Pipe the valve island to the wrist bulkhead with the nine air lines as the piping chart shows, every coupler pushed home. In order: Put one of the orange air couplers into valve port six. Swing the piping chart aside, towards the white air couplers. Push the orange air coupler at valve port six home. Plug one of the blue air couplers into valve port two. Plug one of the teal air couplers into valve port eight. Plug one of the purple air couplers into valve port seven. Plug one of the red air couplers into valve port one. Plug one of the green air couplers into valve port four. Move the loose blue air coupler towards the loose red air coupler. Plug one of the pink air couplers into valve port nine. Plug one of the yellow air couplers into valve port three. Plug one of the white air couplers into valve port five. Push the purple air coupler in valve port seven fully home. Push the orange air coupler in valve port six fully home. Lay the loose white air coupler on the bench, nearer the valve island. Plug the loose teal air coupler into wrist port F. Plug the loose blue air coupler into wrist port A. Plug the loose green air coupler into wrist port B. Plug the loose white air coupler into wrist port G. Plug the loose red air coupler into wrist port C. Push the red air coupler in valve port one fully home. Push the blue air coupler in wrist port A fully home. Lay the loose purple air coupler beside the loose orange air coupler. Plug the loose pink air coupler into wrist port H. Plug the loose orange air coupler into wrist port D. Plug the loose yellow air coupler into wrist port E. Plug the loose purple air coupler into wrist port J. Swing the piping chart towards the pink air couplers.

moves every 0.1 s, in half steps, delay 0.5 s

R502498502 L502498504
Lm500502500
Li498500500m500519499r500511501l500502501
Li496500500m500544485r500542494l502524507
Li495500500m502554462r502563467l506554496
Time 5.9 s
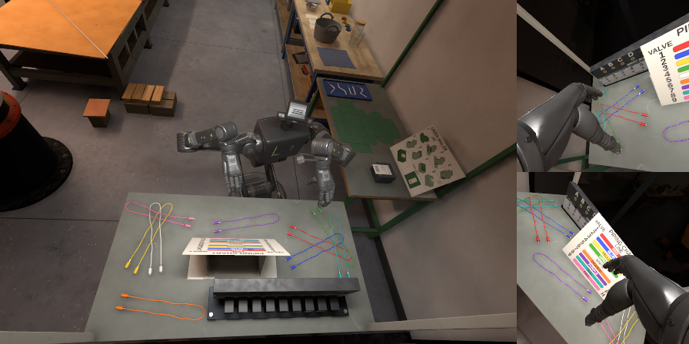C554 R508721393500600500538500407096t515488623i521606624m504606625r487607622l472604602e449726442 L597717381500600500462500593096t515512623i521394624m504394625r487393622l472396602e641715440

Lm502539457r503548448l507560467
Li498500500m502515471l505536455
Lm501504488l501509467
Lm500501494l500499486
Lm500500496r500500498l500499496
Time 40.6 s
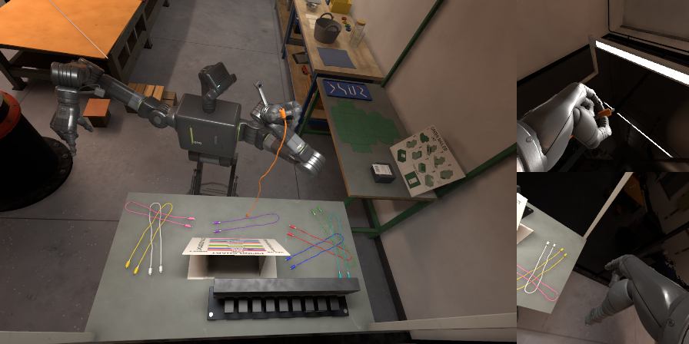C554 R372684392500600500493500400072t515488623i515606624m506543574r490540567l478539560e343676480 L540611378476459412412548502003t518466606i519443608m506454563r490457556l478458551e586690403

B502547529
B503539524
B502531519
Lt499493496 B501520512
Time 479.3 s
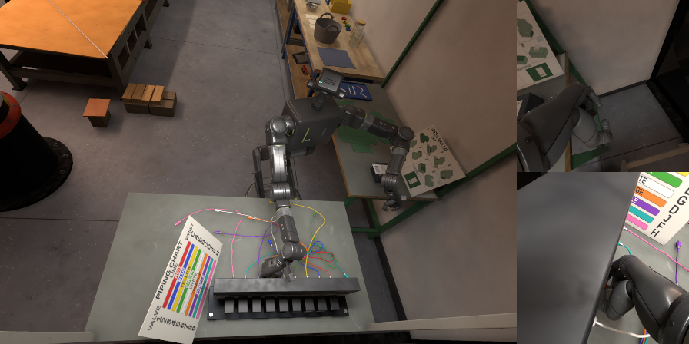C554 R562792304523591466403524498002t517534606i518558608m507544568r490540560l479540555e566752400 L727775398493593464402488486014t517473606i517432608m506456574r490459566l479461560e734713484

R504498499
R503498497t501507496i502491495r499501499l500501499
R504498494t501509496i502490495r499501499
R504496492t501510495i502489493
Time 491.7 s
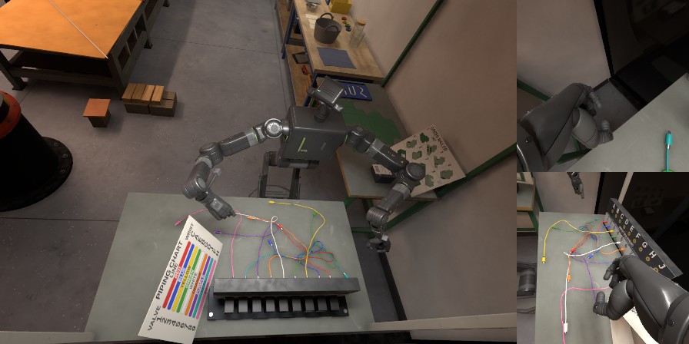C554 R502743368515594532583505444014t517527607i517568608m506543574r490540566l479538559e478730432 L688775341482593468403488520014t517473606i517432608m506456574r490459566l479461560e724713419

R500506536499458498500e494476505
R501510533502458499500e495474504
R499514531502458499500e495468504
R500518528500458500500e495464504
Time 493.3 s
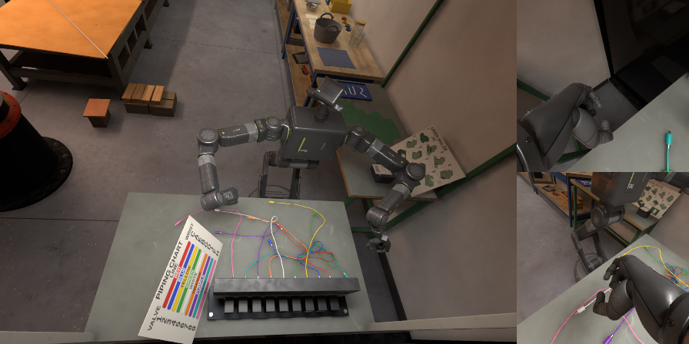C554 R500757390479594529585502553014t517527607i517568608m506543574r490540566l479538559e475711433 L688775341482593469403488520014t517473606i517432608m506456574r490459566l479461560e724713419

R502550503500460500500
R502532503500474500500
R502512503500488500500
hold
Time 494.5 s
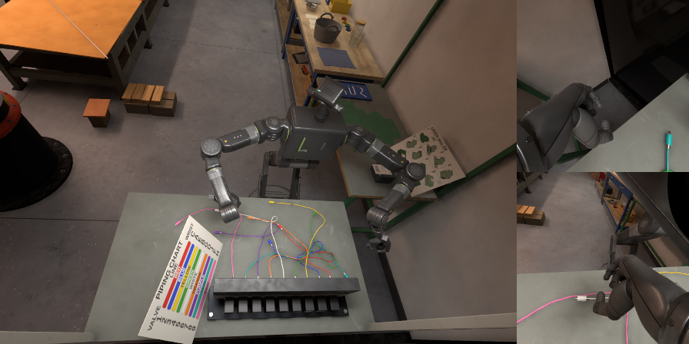C554 R499778390468593515544501590014t517527607i517568608m506543574r490540566l479538559e479716426 L688775341482593468403488520014t517473606i517432608m506456574r490459566l479461560e724713419

R500522503500480500500
hold
R501502502
hold
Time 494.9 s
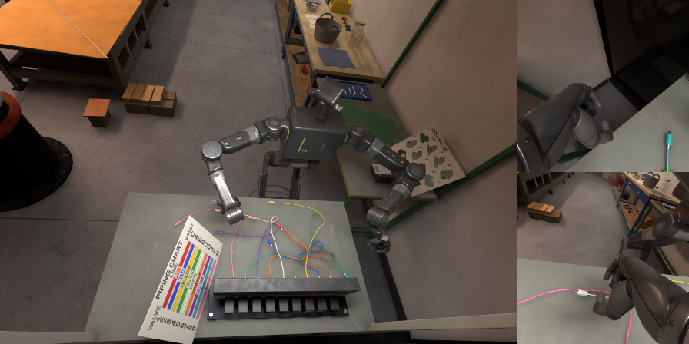C554 R499786390465593509525500597014t517527607i517568608m506543574r490540566l479538559e480719424 L688775341482593468403488520014t517473606i517432608m506456574r490459566l479461560e724713419

hold
hold
hold
hold
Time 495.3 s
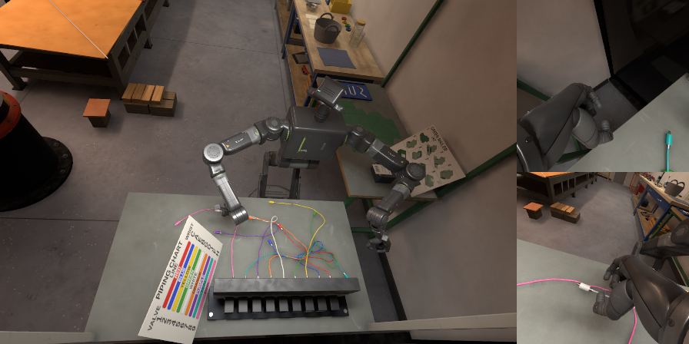C554 R499792390464593503509500600014t517527607i517568608m506543574r490540566l479538559e481719422 L688775341482593469403488520014t517473606i517432608m506456574r490459566l479461560e724713419

R502496503
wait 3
R487510503
R474522506
R462532510500502500500
R459536510
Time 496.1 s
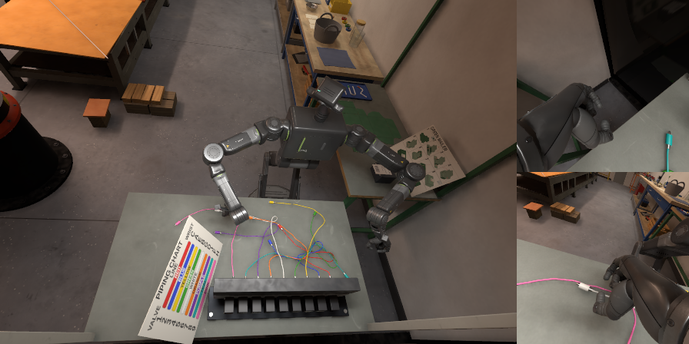C554 R500792390464593503510500600014t517527607i517568608m506543574r490540566l479538559e481719422 L688775341482593468403488520014t517473606i517432608m506456574r490459566l479461560e724713419

R471536508500502500500
R487532506
R498522501
R501514502
R501506502
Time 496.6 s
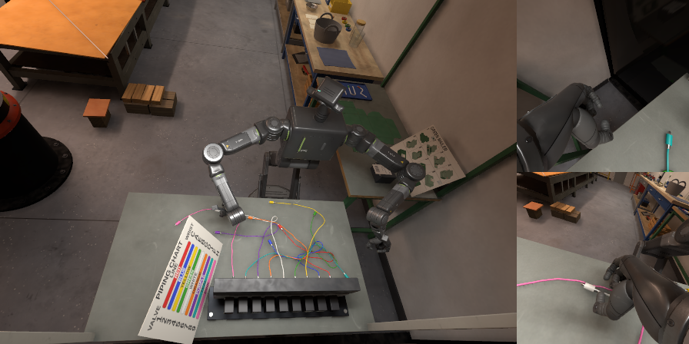C554 R495796391464593504510500599014t517527607i517568608m506543574r490540566l479538559e481721424 L688775341482593468403488520014t517473606i517432608m506456574r490459566l479461560e724713419

hold
hold
Rt500502500i500497500
Rt500505500i501495500
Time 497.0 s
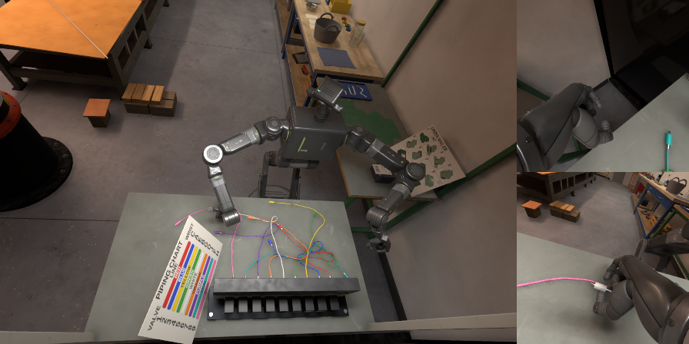C554 R491803391465593504511500599014t517527607i517568608m506543574r490540566l479538559e481723424 L688775341482593468403488520014t517473606i517432608m506456574r490459566l479461560e724713419

Ri501495500
Ri501495500
Ri500495500
Rt500501500i500495500
Rt500502500i501495500
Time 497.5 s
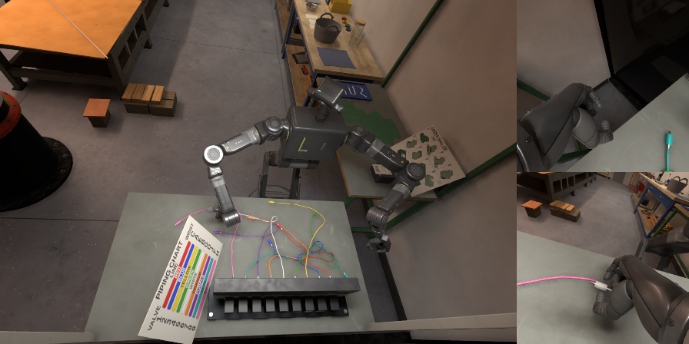C554 R491804391464593504511500599013t517527606i517567608m506543574r490540566l479538559e481723424 L688775341482593468403488520014t517473606i517432608m506456574r490459566l479461560e724713419

Rt500498500i501495500
Ri501495500
Ri500494499
Ri500494499
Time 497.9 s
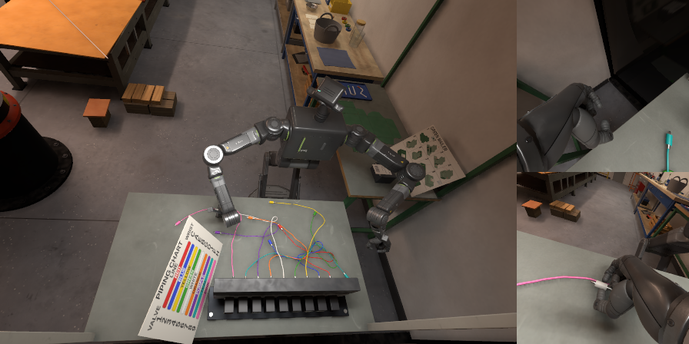C554 R491804391464593504511500599005t518531606i518561608m506543574r490540566l479538559e481723424 L688775341482593468403488520014t517473606i517432608m506456574r490459566l479461560e724713419

Rt500501500i500499499
Rt500507497i501494496m500500499r500500499l500501499
Rt501514494i503488492m500500497r500500497l501501498
Rt501517492i503484489l501501497
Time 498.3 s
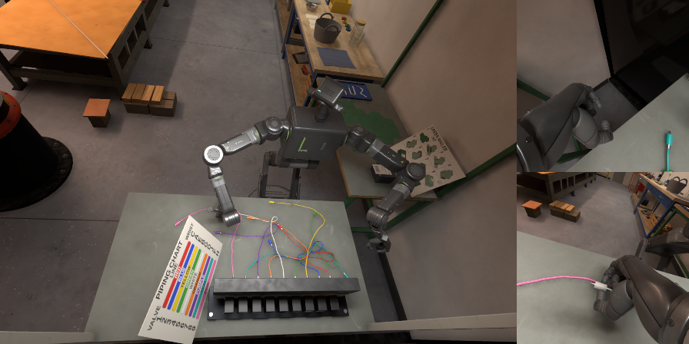C554 R492804392464593504511500599005t518530606i519557609m506543574r490540566l479538559e481723424 L688775341482593468403488520014t517473606i517432608m506456574r490459566l479461560e724713419

R500496500i504483489m500500497r500500497
R500490500m500500497r500500497l501500498
R500480500t501513493i503484490m500500497r500500497l500500498
R501470502t500508496i502487493m500500497r500500497l500500498
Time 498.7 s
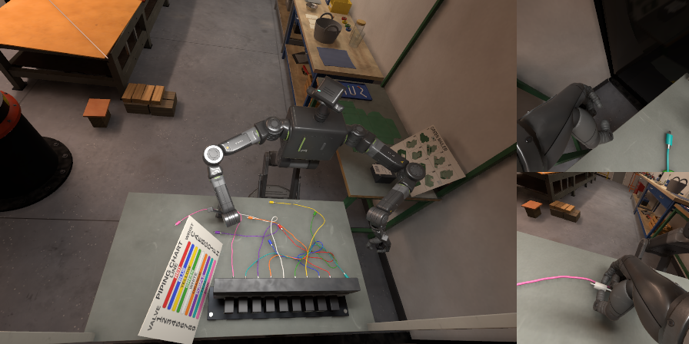C554 R491804392464593504511500599004t518531606i519556608m506543574r490540566l478539559e481723424 L688775341482593468403488520014t517473606i517432608m506456574r490459566l479461560e724713419

R501460502t500506498i502489495m500500497r500501497l500500498
R502458503t500506497m500500497r500501497l500501498
R501470502m500500497l500501498
R501486502m500501498r500501498
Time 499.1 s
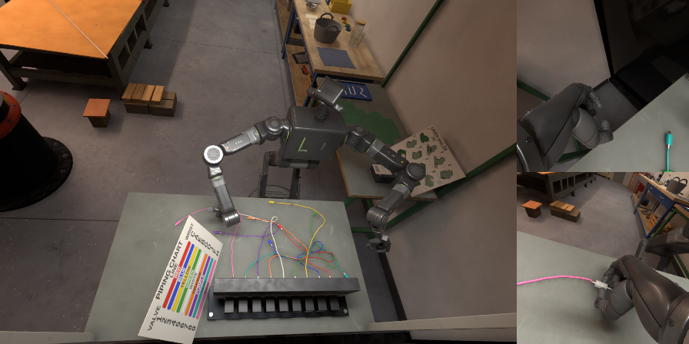C554 R491803391464593504511500599001t518534606i518556609m506543570r490540562l479540556e481723424 L688775341482593468403488520014t517473606i517432608m506456574r490459566l479461560e724713419

hold
Ri502489493m500501499r500501499l500501499
hold
R507490489
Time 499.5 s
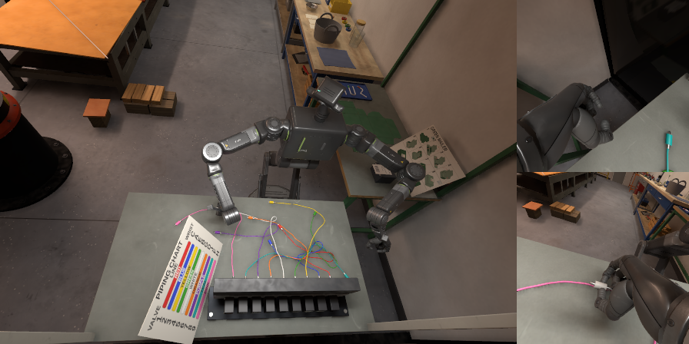C554 R491797391465593504511500599001t518534607i519556610m506543566r490541558l479540553e479721425 L688775341482593468403488520014t517473606i517432608m506456574r490459566l479461560e724713419

R519476467497500500500
R534462440492500499500
R546452420489502499500e536478443
R548448413490510500500e544468437
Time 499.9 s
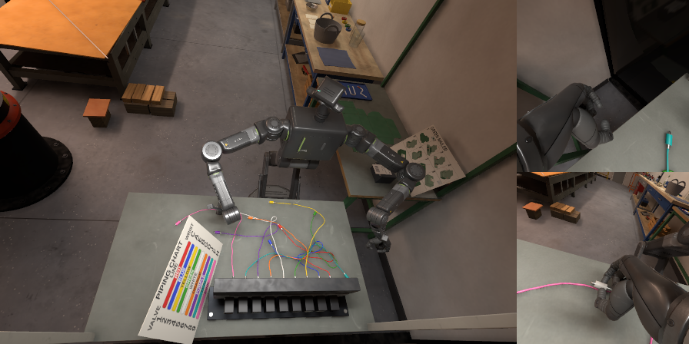C554 R491795391465593504511500599002t518534606i518556610m506544563r490542556l478541552e479720426 L688775341482593468403488520014t517473606i517432608m506456574r490459566l479461560e724713419

R545452421490524500500e547464437
R537462437493536501500e541474452
R531472452493542501500
R523480464496542501500
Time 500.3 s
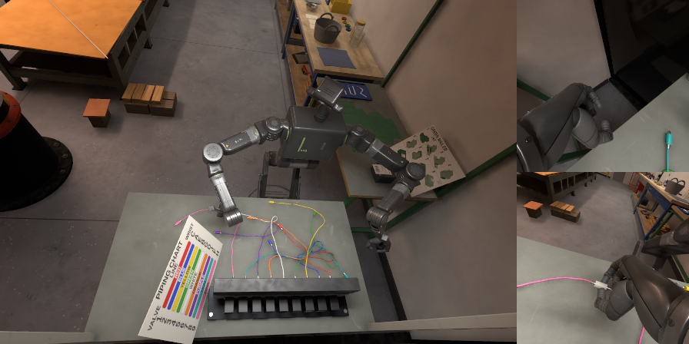C554 R494792385465594502511502599002t518534606i518556610m506545563r490542556l478542551e482720422 L688774341482593468403488520014t517473606i517432608m506456574r490459566l479461560e724713419

R519484469496542501500
R517484473496542501500
R517486476497542502500
R517488479498542501500
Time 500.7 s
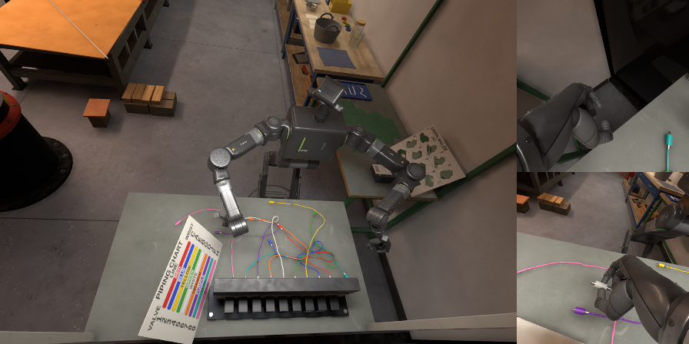C554 R503783369465594501525508597002t518534606i518556610m506545563r490542556l478542551e490714410 L688775341482593469403488520014t517473606i517432608m506456574r490459566l479461560e724712419

R515488480498542501500
R512488480497542502500
R513490482497542502500e508496491
R513490482498544501500
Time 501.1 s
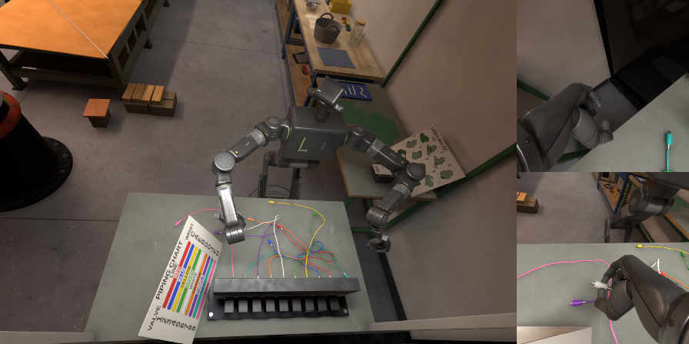C554 R507780363466593509552511585002t518534606i518556610m506545563r490542556l478542551e495714406 L688775341482593468403488520014t517473606i517432608m506456574r490459566l479461560e724712419

R512490483498544501500
R510490484498542501500
R510492487498542501500
R510492487498542501500t499506496r499501499
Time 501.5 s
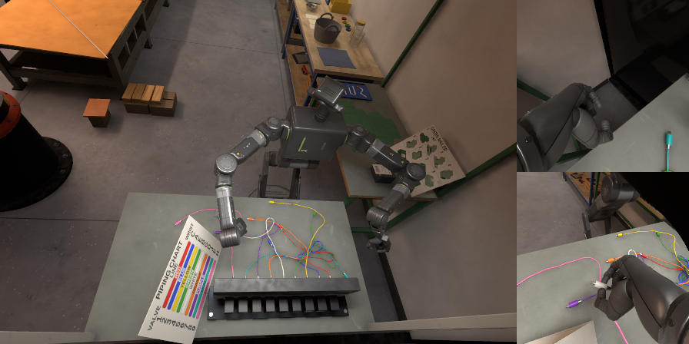C554 R510778359468593518573512567002t518534606i518556610m506545563r490542556l478542551e497715404 L688775341482593468403488520014t517473606i517432608m506456574r490459566l479461560e724712419

R510492487498544501500
R510492487498542501500
R510492487498542501500
R511492488498542501500
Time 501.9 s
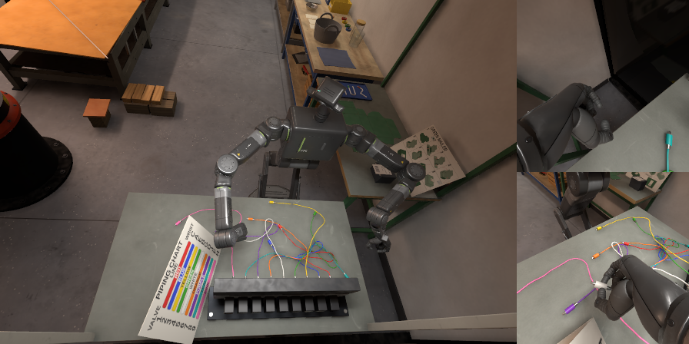C554 R513776355474593526590514542002t518534606i518556610m506545563r490542556l478542551e498715403 L688775341482593468403488520014t517473606i517432608m506456574r490459566l479461560e724713419

R510492487498544501500
R508492488498544501500
R508492488500544500500
R510492490500542500500
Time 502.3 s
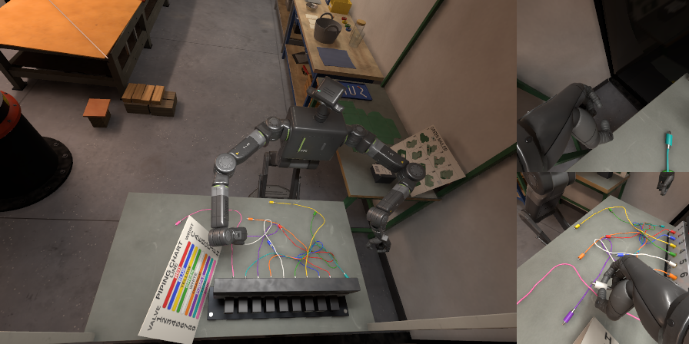C554 R515775352481593532598515514002t517534606i518556610m506545563r489543556l478542551e496715405 L688775341482593468403488520014t517473606i517432608m506456574r490459566l479461560e724713419

R510492490501542502500
R511492488500542503500e480488523
R511492488498544501500
R510492490498544501500
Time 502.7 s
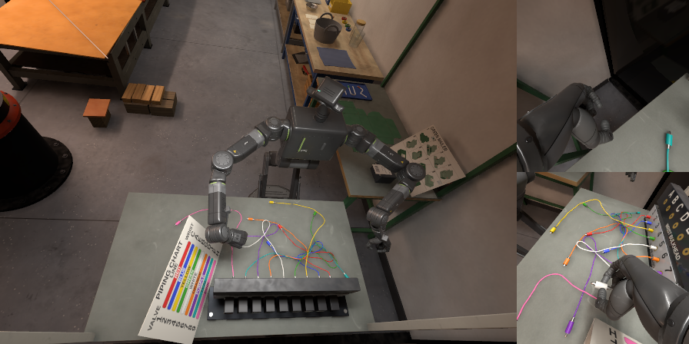C554 R517774350490593536598516486002t517534606i518556610m506545563r489543556l478542551e492715408 L688775341482593468403488520014t517473606i517432608m506456574r490459566l479461560e724713419

R508492491500542500500
R510492490500542500500
R511492488500544500500
R510492490501544502500
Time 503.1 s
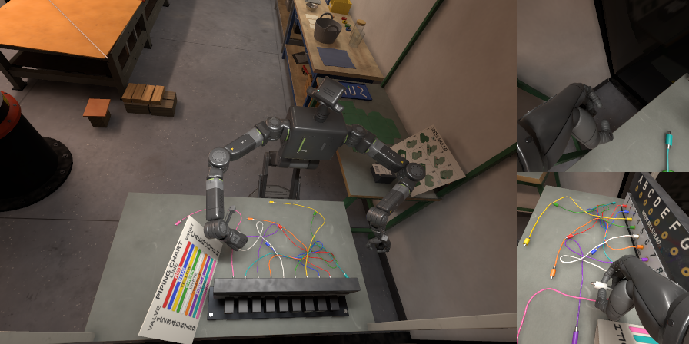C554 R519773347500593538589517458002t517534606i518556610m506545563r489543556l478542551e489715412 L688775341482593468403488520014t517473606i517432608m506456574r490459566l479461560e724713419

R510492490501542502500
R510492490500542500500e488488517
R510492490500542500500e490484513
R510492490500544500500
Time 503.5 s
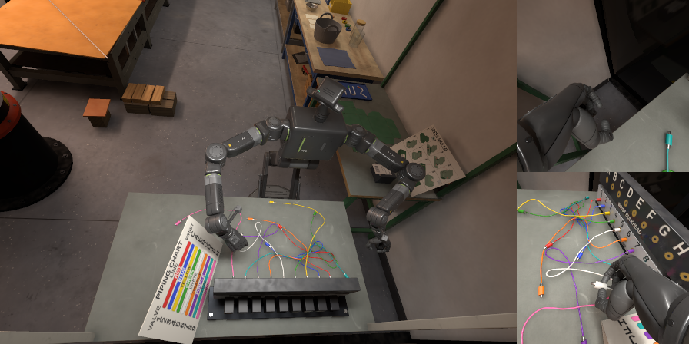C554 R522772345511593536573517434002t517534606i518556610m506545563r489543556l478542551e485713416 L688774341482593468403488520014t517473606i517432608m506456574r490459566l479461560e724713419

R511494491501544502500
R511490491500544500500
R511490491500542500500
R511492491500542500500
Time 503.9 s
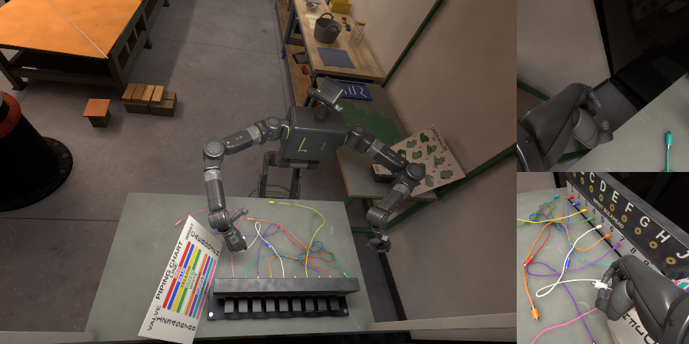C554 R524771342520592533551519416002t517534606i518556610m506545563r489543556l478542551e482712420 L688775341482593469403488520014t517473606i517432608m506456574r490459566l479461560e724713419

R513492490501544502500
R511492488501544502500
R513492490502544499500
R513492490502542499500e505486491
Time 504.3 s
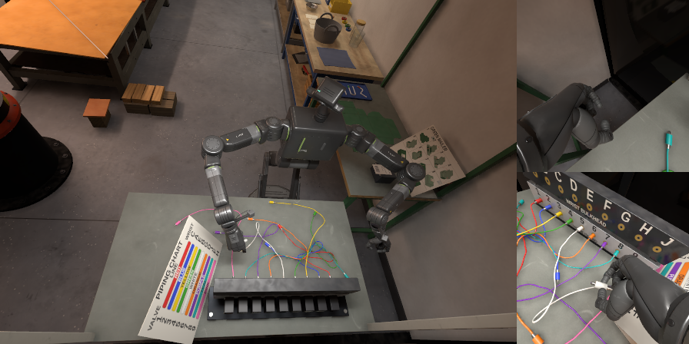C554 R526770339529592526524519405002t517534606i518556610m506545563r489543556l478542551e480709423 L688775341482593468403488520014t517473606i517432608m506456574r490459566l479461560e724713419

R511492491500542500500e510482490
R510492490501544502500
R511494491503544500500
R513492490502544499500
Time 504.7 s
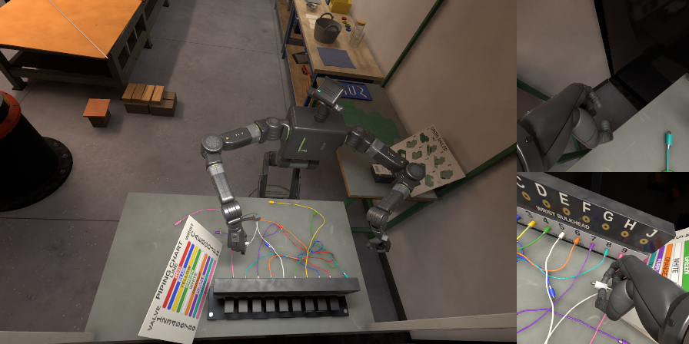C554 R528769337534592517496520402002t517534606i518556610m506545563r489543556l478542551e480707424 L688775341482593468403488520014t517473606i517432608m506456574r490459566l479461560e724713419

R513492490500542500500
R513492490500544500500
R514492489502544499500
R513494487502544499500
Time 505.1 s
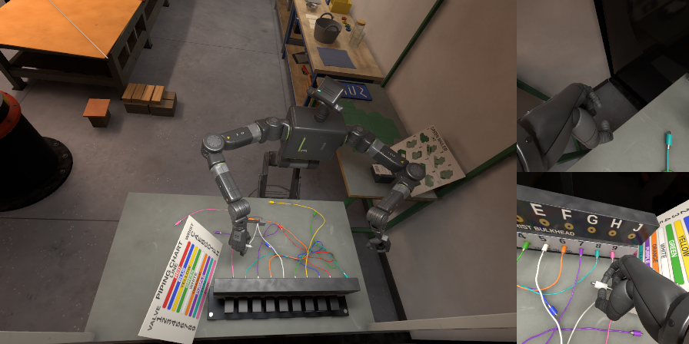C554 R530768334538592507468520407002t517534606i518556610m506545563r489543556l478542551e481705422 L688775341482593469403488520014t517473606i517432608m506456574r490459566l479461560e724713419

R513494487500542500500
R513494487500542500500e529486469
R513494487500542500500
R510494490502534499500
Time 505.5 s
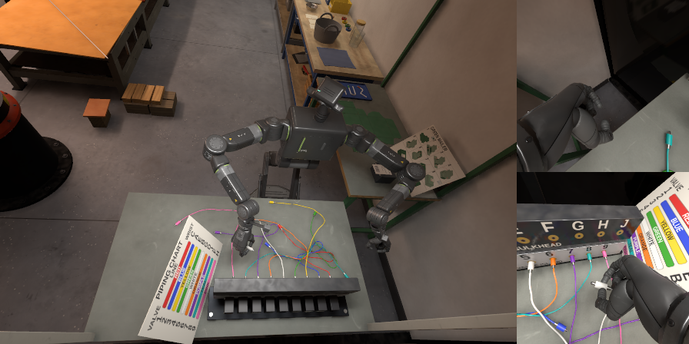C554 R532767331539592496443521421002t517534606i518556610m506545563r489543556l478542551e484703418 L688775341482593468403488520014t517473606i517432608m506456574r490459566l479461560e724713419

R506494495500520500500
Rt499506497i502488493
R500498503
hold
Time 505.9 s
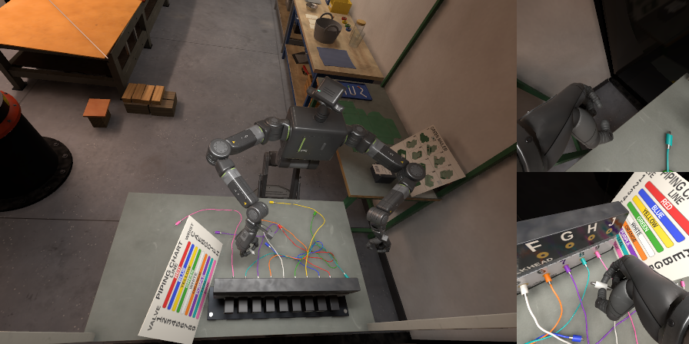C554 R535766328537592486422522441002t517534606i518556610m506545563r489543556l478542551e489702412 L688775341482593468403488520014t517473606i517432608m506456574r490459566l479461560e724713419

hold
R505496496502516499500
R508496488502532499500
R515494483499542498500
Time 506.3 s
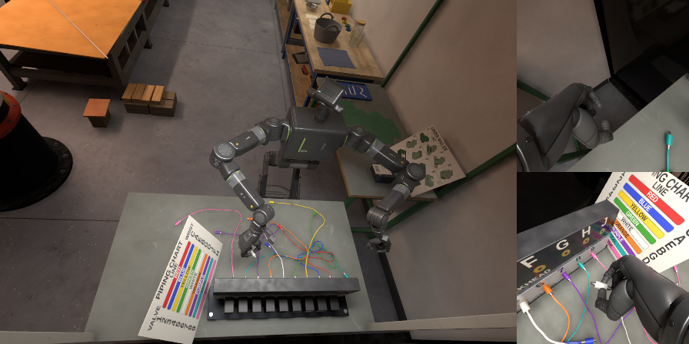C554 R536765326534592480414522454002t517534606i518556610m506545563r489543556l478542551e493701409 L689775341482593468403488520014t517473606i517432608m506456574r490459566l479461560e724713419

R515496480499544498500
R514496479500544500500
R512496473502542499500
R512502460500534500500e560504460
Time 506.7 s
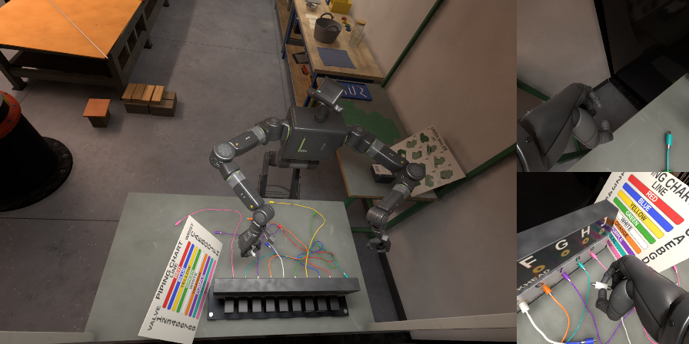C554 R536765326534592479413523457002t516534606i518556610m506545563r489543556l478542551e493701408 L688774341482593468403488520014t517473606i517432608m506456574r490459566l479461560e724713419

R510506448500524500500e564506462
R506510449500512500500t501506497
R502508460
R499502480t501508496i503487492
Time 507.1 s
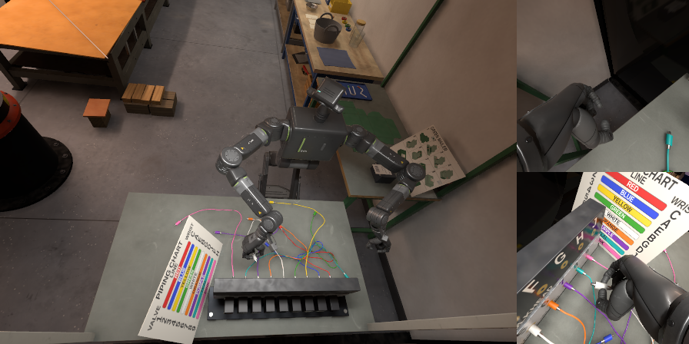C554 R538765321528591470404524484002t516534606i518556610m506545563r489543556l478542551e501701401 L688775341482593469403488520014t517473606i517432608m506456574r490459566l479461560e724713419

Rt500506497i502488493
R498498501
Rt501506497
Ri499490493
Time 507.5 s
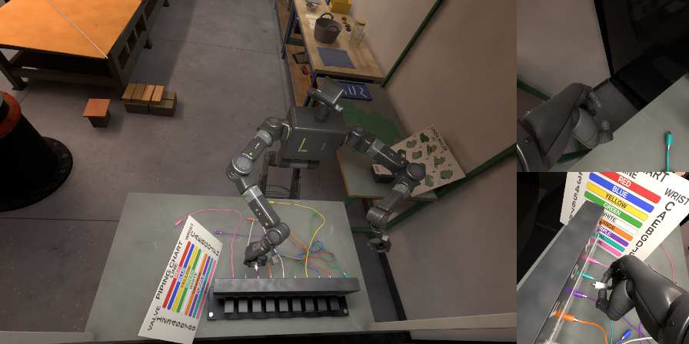C554 R540766312522592466403524501002t516534606i518556610m506545563r489543556l478542551e513702394 L689775341482593468403488520014t517473606i517432608m506456574r490459566l479461560e724713419

hold
R500498503
hold
hold
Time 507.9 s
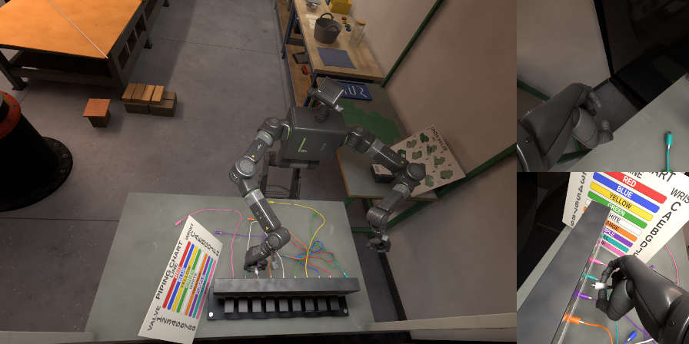C554 R540767309522591466403524501001t515534607i522556610m506545563r489543556l478542551e515703392 L689775341482593468403488520014t517473606i517432608m506456574r490459566l479461560e724713419

R498496497497508500500
R495496491494516499500
R494496487492522499500t503507496i499490494
R494496489493520501500
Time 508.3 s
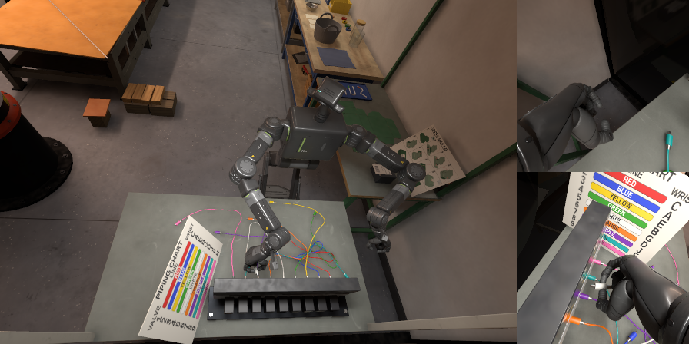C554 R540767309522591466403524501002t515534607i521556609m506545563r489543556l478542551e515704392 L689775341482593468403488520014t517473606i517432608m506456574r490459566l479461560e724713419

R496496488496514501500
R498496488
R500496487
R500496490
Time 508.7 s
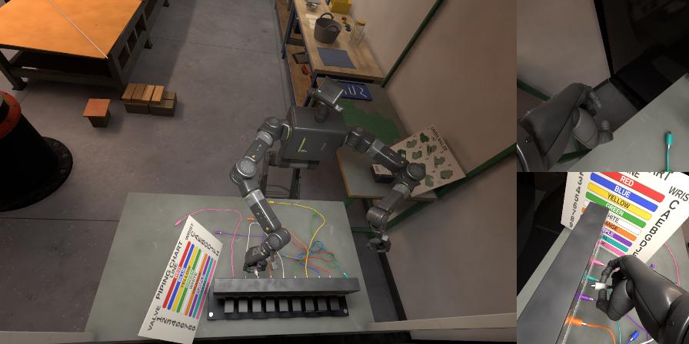C554 R540767308521591464403524505002t515534607i521556609m506545563r489543556l478542551e516704392 L688775341482593468403488520014t517473606i517432608m506456574r490459566l479461560e724713419

R504494486t502508496i503488493
R508494484t503510495i503486492
R509496483t503511494i503484490
R508496484t504512493i504483489
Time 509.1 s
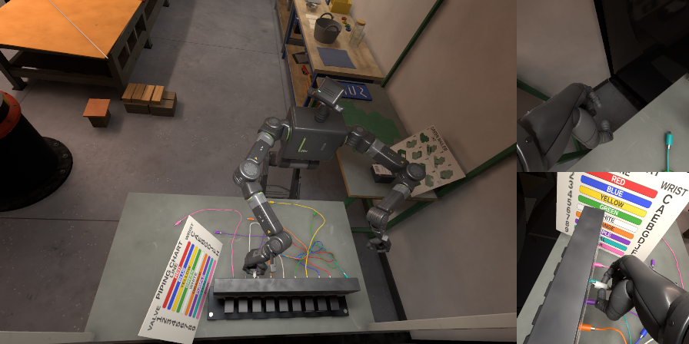C554 R539767305517590459404524514002t517533607i518556609m506545563r489543556l478542551e520705390 L689775341482593468403488520014t517473606i517432608m506456574r490459566l479461560e724713419

R506494488t504514492i504482488
R501492489t504515492i504481488
hold
R498496488
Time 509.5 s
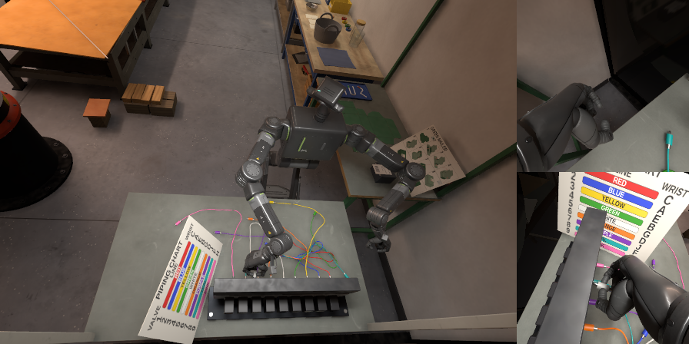C554 R539766304516590459404524515001t516534606i518556609m506545563r489543556l478542551e523706389 L688774341482593468403488520014t517473606i517432608m506456574r490459566l479461560e724713419

R501498489
R503500488
R504496489
R504494489
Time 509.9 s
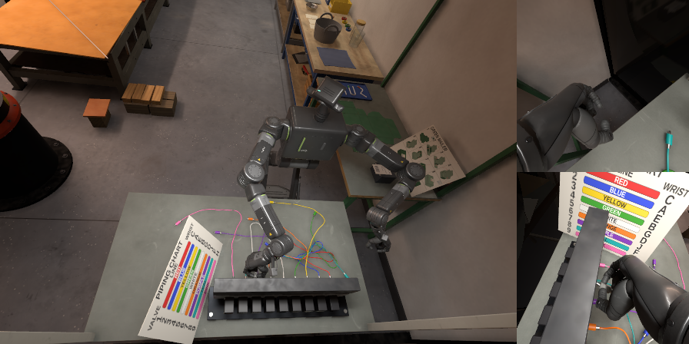C554 R540766302516590459404524515001t516534606i518556609m506545563r489543556l478542551e524706389 L688774341482593468403488520014t517473606i517432608m506456574r490459566l479461560e724713419

hold
hold
hold
R502492499
